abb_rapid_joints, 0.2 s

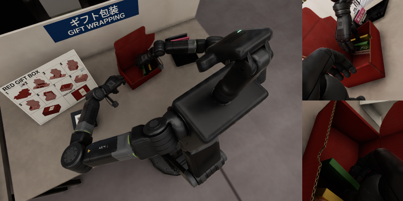R joints 54 25 -75 83 53 -48 -19, 515 -29 836, 24 -14 -96, 33 94 -5, 18, tips 15 30 125, 21 63 126, 4 63 125, -13 64 122, -27 66 109. L joints 44 63 -66 104 108 -33 -58, 428 193 905, 18 -24 -95, -33 90 -29, 45, tips 15 -17 124, 21 -77 125, 4 -77 125, -13 -78 122, -27 -79 109. Torso joints 368. Base. Camera -60 317 1818, 31 -23 -92, -57 -82 1
T_ROB_R: MoveAbsJ [54.0,24.7,-74.9,82.8,53.1,-47.8,-18.9], vmax, fine, tool0;
T_ROB_R: g_MoveTo 18.2;
T_ROB_R: Set_thumb [14.5,29.9,124.5];
T_ROB_R: Set_index [21.2,63.0,125.6];
T_ROB_R: Set_middle [3.7,63.2,125.4];
T_ROB_R: Set_ring [-12.5,64.2,121.5];
T_ROB_R: Set_little [-27.1,65.7,109.4];
T_ROB_L: MoveAbsJ [44.4,63.2,-66.2,103.5,107.7,-33.2,-57.8], vmax, fine, tool0;
T_ROB_L: g_MoveTo 45.3;
T_ROB_L: Set_thumb [14.9,-16.7,124.2];
T_ROB_L: Set_index [20.9,-76.9,125.3];
T_ROB_L: Set_middle [3.9,-77.1,125.4];
T_ROB_L: Set_ring [-13.0,-77.9,121.8];
T_ROB_L: Set_little [-27.5,-79.0,108.8];
Set_torso [367.9];
Set_base [0.0,0.0,0.0];

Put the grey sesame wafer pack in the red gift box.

T_ROB_R: MoveAbsJ [54.5,25.1,-74.7,83.9,53.2,-48.7,-18.4], vmax, fine, tool0;
T_ROB_R: g_MoveTo 18.3;
T_ROB_R: Set_thumb [14.6,29.5,124.5];
T_ROB_R: Set_index [21.2,62.3,125.6];
T_ROB_R: Set_middle [3.7,63.3,125.4];
T_ROB_R: Set_little [-27.1,65.7,109.3];
T_ROB_L: g_MoveTo 45.7;
T_ROB_L: Set_thumb [15.0,-16.4,124.2];
T_ROB_L: Set_index [20.9,-77.4,125.3];
T_ROB_L: Set_middle [3.9,-77.6,125.4];
T_ROB_L: Set_ring [-13.0,-78.1,121.8];
T_ROB_L: Set_little [-27.5,-79.2,108.8];
